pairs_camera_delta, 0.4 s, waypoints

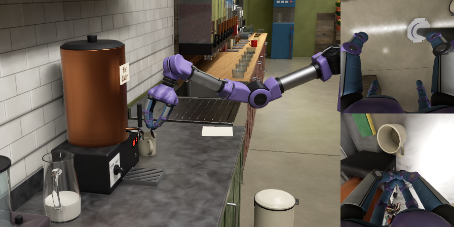R -75 50 1814, -35 93 11, 53 30 -79, 4, tips 0 -14 178, 10 -2 179, -1 9 179, -15 1 178. L 746 -76 1199, 1 96 27, -45 -23 86, 195, tips 0 110 179, 110 0 179, 0 -110 179, -110 0 179. Camera 1603, -2 -96 -27

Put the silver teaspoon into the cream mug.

R: position x=-34 y=-25 z=+80 rotation rx=+11.1 ry=-25.7 rz=-7.2 grip=-4 thumb thumb_x=+0 thumb_y=+4 thumb_z=-2 index index_x=-8 index_y=+1 index_z=-4 middle middle_x=+1 middle_y=-7 middle_z=-4 ring ring_x=+7 ring_y=+0 ring_z=-3 | L: position x=+0 y=+0 z=+0 rotation rx=+0.0 ry=+0.0 rz=-0.1
